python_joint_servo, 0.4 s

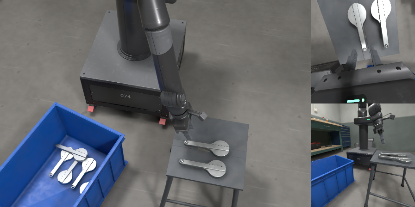R joints -23 75 8 83 37 16 78, 577 364 503, 0 34 -94, 100 1 1, 40. Camera 1354 393 1787, -56 -12 -82, -21 98 0
arm.servo_j([-0.398, 1.316, 0.144, 1.454, 0.652, 0.283, 1.362])
arm.gripper.move(0.040)

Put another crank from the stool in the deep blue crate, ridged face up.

arm.servo_j([-0.412, 1.318, 0.116, 1.452, 0.648, 0.295, 1.377])
arm.gripper.move(0.048)
